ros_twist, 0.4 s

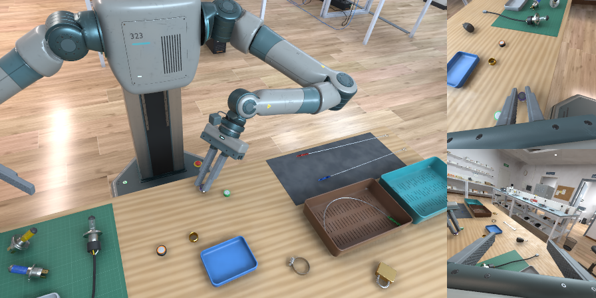R 570 -402 228, 68 71 -22, 73 -67 11, 128. L 484 22 30, 29 -54 -79, -88 -47 0, 19. Camera 982 -162 706, -64 31 -70, 38 92 6

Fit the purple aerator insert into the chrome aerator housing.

right_twist: {linear: {x: 0.000, y: 0.000, z: 0.000}, angular: {x: 0.00, y: 0.00, z: 0.00}}
right_gripper: {position: 0.128}
left_twist: {linear: {x: 0.000, y: 0.000, z: 0.000}, angular: {x: 0.00, y: 0.00, z: 0.00}}
left_gripper: {position: 0.040}
